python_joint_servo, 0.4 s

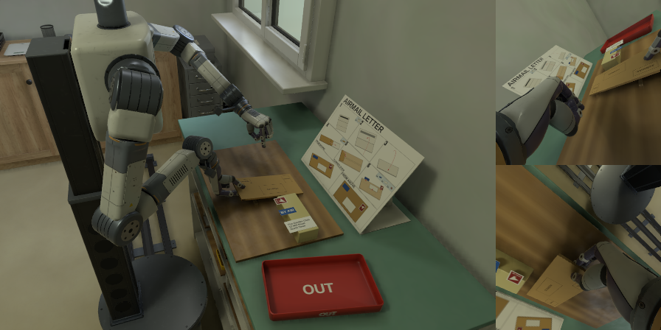R joints -20 9 -37 126 158 83 36, 353 -102 52, 90 -3 -43, -43 -1 -90, 1, tips 17 39 124, 25 55 127, 6 55 126, -10 43 56, -22 42 51. L joints 61 49 -100 104 20 -5 43, 496 61 98, 21 -36 -91, -45 79 -42, 0, tips 21 -44 80, 17 -48 124, 7 -44 74, -10 -40 66, -23 -38 59. Torso joints 791. Base. Camera 58 -1005 854, 27 76 -60, 95 -32 2
right.servo_j([-0.349, 0.161, -0.641, 2.198, 2.752, 1.448, 0.632])
right.gripper.move(0.001)
right.move_thumb(0.017, 0.039, 0.124)
right.move_index(0.025, 0.055, 0.127)
right.move_middle(0.006, 0.055, 0.126)
right.move_ring(-0.010, 0.043, 0.056)
right.move_little(-0.022, 0.042, 0.051)
left.servo_j([1.071, 0.857, -1.751, 1.822, 0.354, -0.079, 0.747])
left.gripper.move(0.000)
left.move_thumb(0.021, -0.044, 0.080)
left.move_index(0.017, -0.048, 0.124)
left.move_middle(0.007, -0.044, 0.074)
left.move_ring(-0.010, -0.040, 0.066)
left.move_little(-0.023, -0.038, 0.059)
torso.move(0.791)
base.move(0.000, 0.000, 0.000)

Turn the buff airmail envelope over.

right.servo_j([-0.326, 0.141, -0.629, 2.189, 2.785, 1.510, 0.602])
right.gripper.move(0.000)
right.move_thumb(0.016, 0.039, 0.124)
right.move_index(0.025, 0.054, 0.127)
right.move_middle(0.006, 0.054, 0.126)
right.move_ring(-0.010, 0.043, 0.055)
right.move_little(-0.021, 0.041, 0.052)
left.servo_j([1.072, 0.856, -1.752, 1.821, 0.355, -0.078, 0.748])
left.move_index(0.017, -0.047, 0.125)
